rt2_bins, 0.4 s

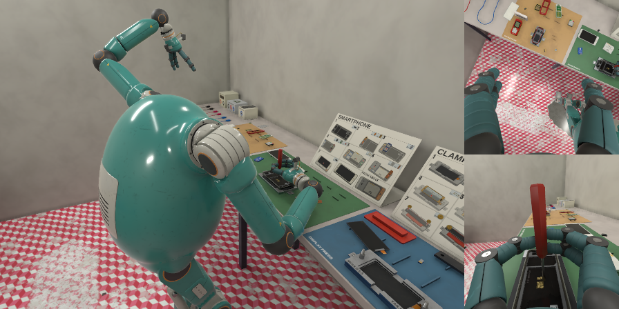R 490 11 93, 22 98 3, 98 -21 -2, 9, tips 0 -15 129, 12 12 130, -12 12 129. L 311 500 477, 42 5 -91, 14 -99 1, 126, tips 0 75 145, 12 -74 147, -12 -74 147. Base. Camera -296 -726 626, 53 74 -42, 81 -59 -2

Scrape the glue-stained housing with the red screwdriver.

0 127 129 128 128 128 128 255 128 128 128 128 128 128 128 128 128 128 128 128 128 128 128 0 128 128 128 128 128 128 128 128 128 128 128 128
